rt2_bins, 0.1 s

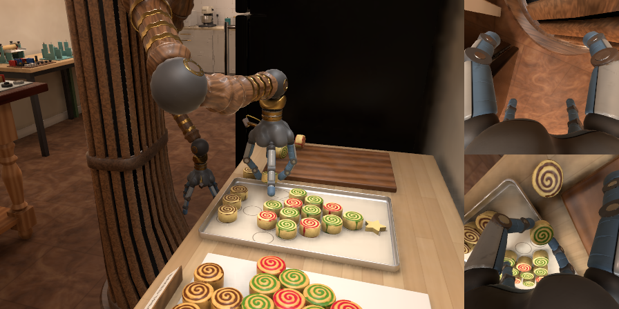R 435 -190 928, 0 0 -100, 99 13 0, 46, tips 0 -33 179, 135 0 166, 0 32 179, -136 0 166. L 65 298 524, -1 0 -100, -47 -88 0, 195, tips 0 110 179, 110 0 179, 0 -110 179, -110 0 179. Base. Camera 540 -1284 1442, -19 91 -38, 98 20 0

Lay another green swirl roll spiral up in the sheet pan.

0 130 115 133 125 126 147 215 128 128 128 128 128 128 128 128 128 128 128 128 128 128 128 128 128 128 0 128 128 128 128 128 128 128 128 128 128 128 128 128 128 128
